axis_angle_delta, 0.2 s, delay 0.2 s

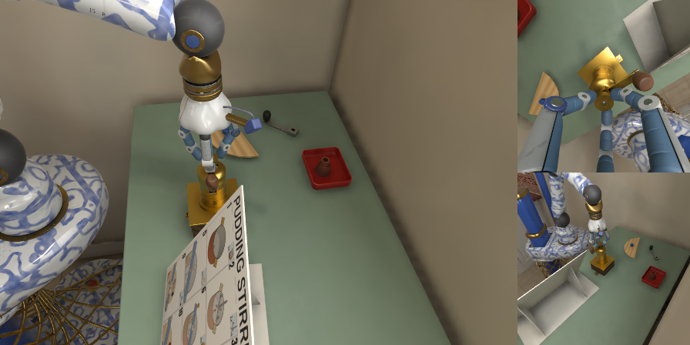R 358 -276 200, 1 -1 -100, -98 21 -1, 26, tips 0 -21 147, 20 8 147, -15 15 146. Base. Camera 83 -666 699, 48 45 -75, 72 -69 4

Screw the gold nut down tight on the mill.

position: 0.0 0.0 0.0; rotation: 0.14 0.70 0.70 0.2; gripper: 3.6; thumb: 0.0 -0.6 0.0; index: 0.4 0.4 0.0; middle: -0.8 -0.1 0.0
base: 0.0 0.0 0.0
